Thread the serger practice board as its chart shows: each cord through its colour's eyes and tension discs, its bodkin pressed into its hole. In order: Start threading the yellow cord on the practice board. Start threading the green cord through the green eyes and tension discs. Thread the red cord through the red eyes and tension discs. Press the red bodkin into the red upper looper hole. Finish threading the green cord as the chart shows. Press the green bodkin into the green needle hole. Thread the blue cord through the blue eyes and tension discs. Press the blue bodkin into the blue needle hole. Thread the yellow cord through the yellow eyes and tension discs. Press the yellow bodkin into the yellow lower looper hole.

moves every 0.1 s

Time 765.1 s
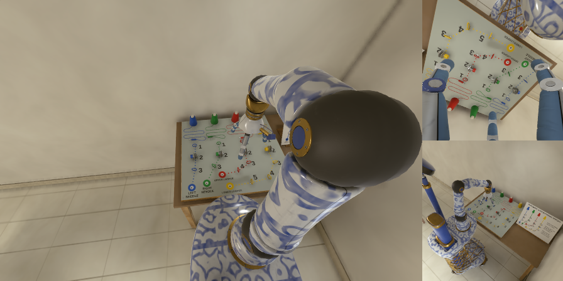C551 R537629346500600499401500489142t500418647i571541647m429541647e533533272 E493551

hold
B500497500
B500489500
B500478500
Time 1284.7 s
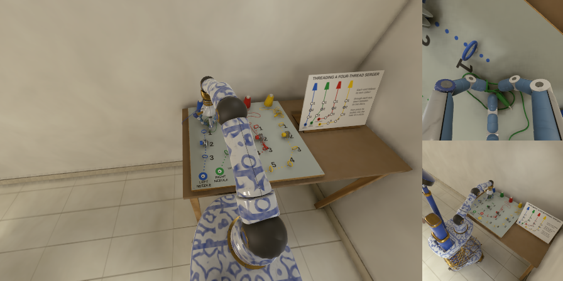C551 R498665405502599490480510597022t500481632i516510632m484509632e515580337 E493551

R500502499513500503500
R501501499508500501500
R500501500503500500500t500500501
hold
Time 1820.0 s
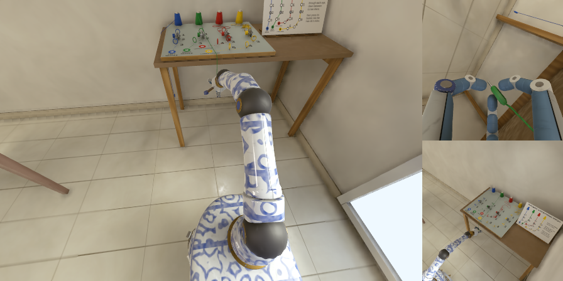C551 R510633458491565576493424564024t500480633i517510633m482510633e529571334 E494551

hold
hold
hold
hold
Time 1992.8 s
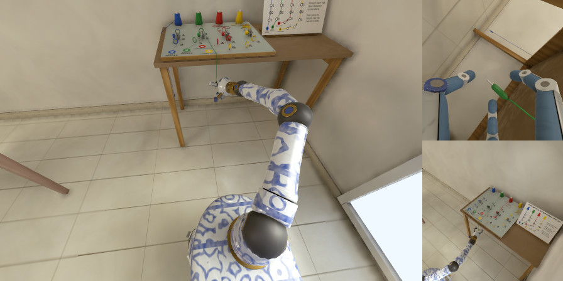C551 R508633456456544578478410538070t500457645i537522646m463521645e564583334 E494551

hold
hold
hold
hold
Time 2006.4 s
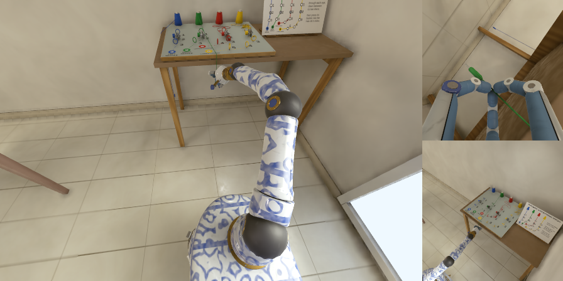C551 R507619459465553577478415548005t500489632i509505632m492505632e550573333 E494551

Rt500501499i497498498m503498498
hold
Rt500501499
hold
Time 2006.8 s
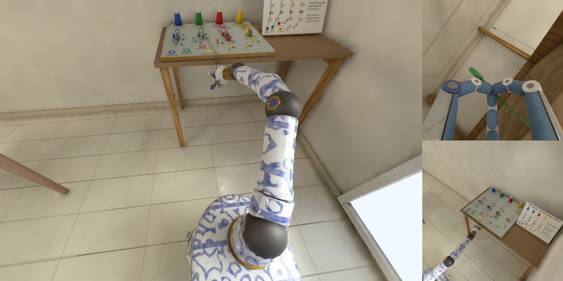C551 R507619459465553577478415548002t500490632i508504632m493504632e550573333 E494551

hold
hold
R500500499
R501500497
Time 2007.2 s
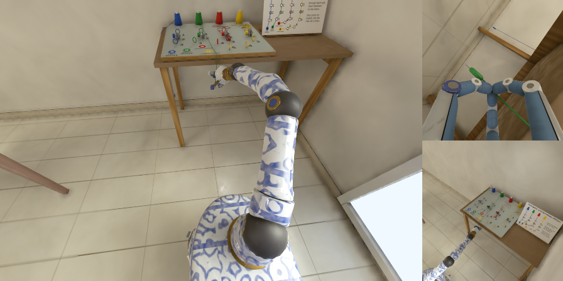C551 R507619458465553577478415548002t500490632i508504632m493504632e551573333 E494551

R502499496
R502499496
R501500497
R502500497
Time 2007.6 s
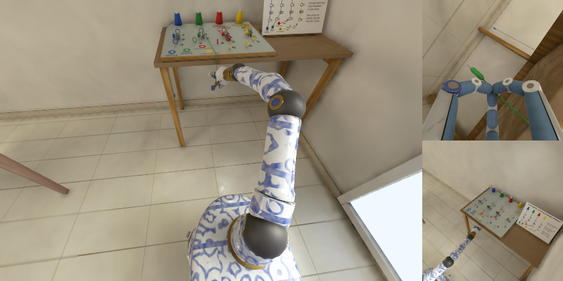C551 R508619457465553577478415548002t500490632i508504632m493504632e552571332 E494551

R502500496
R502500496
R502499496
R502499496
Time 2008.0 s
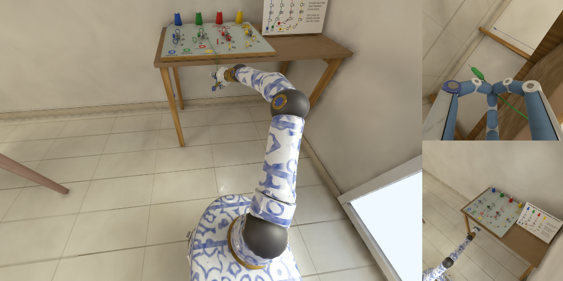C551 R509619455465553577478415548002t500490632i508504632m493504632e553570330 E494551

R501500496
R501500497
hold
hold
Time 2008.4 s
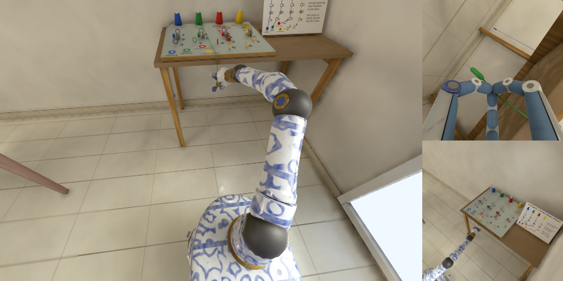C551 R509619454465553577478415548002t500490632i508504632m493504632e553569329 E494551

hold
hold
hold
hold
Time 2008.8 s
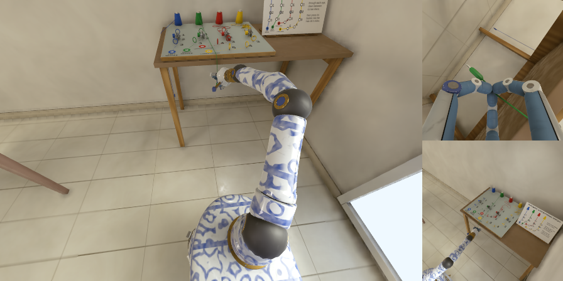C551 R509619454465553577478415548002t500490632i508504632m493504632e553569329 E494551

hold
hold
hold
hold
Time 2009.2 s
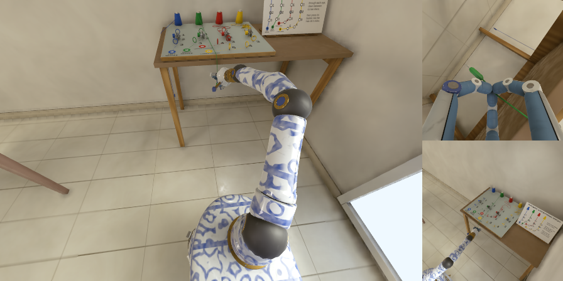C551 R509619454465553577478415548002t500490632i508504632m493504632e553569329 E494551

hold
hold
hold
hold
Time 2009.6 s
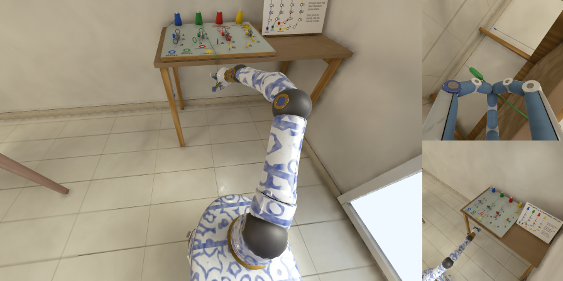C551 R509619454465553577478415548002t500490632i508504632m493504632e553569329 E494551

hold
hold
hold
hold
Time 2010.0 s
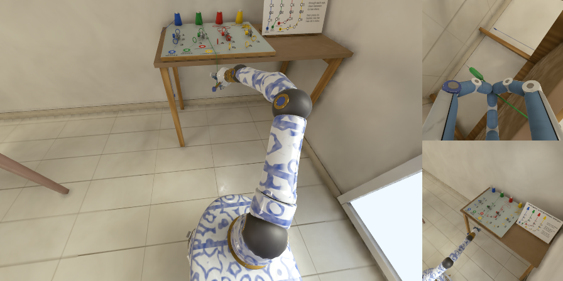C551 R509619454465553577478415548002t500490632i508504632m493504632e553569329 E494551

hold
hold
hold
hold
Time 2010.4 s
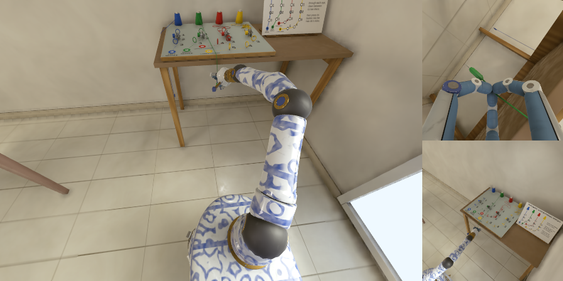C551 R509619454465553577478415548002t500490632i508504632m493504632e553569329 E494551

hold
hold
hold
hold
